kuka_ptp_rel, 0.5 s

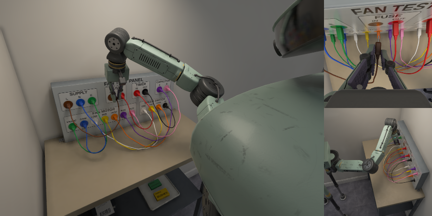R joints 37 109 -67 86 94 -104 55, 792 70 227, 29 -2 -96, -6 -100 0, 12. Torso joints 610. Base. Camera 122 272 529, 74 -49 -46, -52 -85 7

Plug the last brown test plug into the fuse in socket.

PTP_REL {A1 -0.45, A2 -2.18, A3 -0.92, A4 -0.95, A5 -1.41, A6 2.03, A7 -6.03}
GRIP(0.3)
